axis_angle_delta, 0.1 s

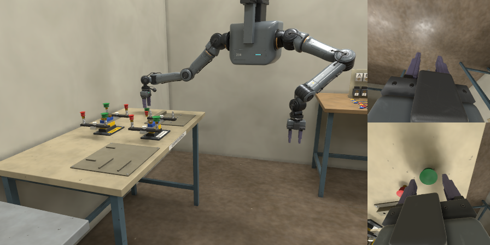R 213 -813 59, 0 1 -100, -97 -26 0, 67. L 301 371 -7, 0 0 -100, 30 -96 0, 41. Base. Camera 1864 683 544, -79 -54 -28, -56 83 -3

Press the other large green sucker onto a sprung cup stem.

right position: 0.1 -0.2 -1.2
left position: 0.0 0.0 0.0
base: 0.0 0.0 0.0
